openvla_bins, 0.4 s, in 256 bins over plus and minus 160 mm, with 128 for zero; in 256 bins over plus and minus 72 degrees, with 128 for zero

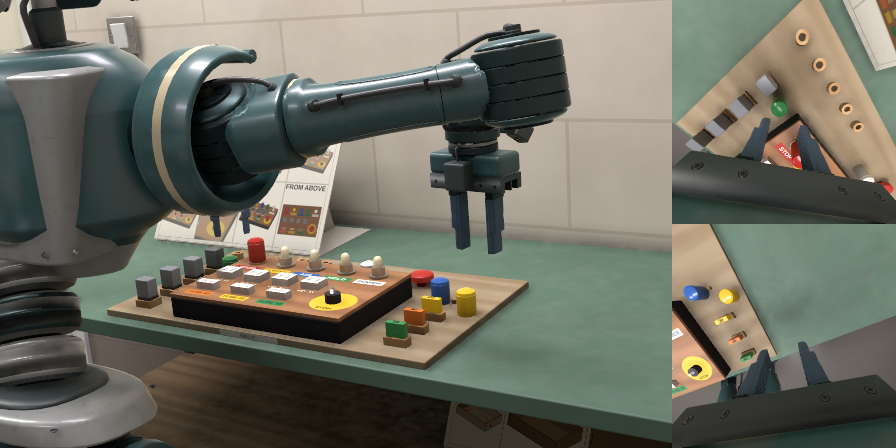R 187 23 1284, 9 96 25, 73 10 -68, 40. L -181 6 1695, 9 96 25, 99 -11 6, 39. Base. Camera 530, -9 -96 -26

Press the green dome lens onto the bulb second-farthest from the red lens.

128 128 128 128 128 128 92 125 149 139 128 119 126 90 128 128 128
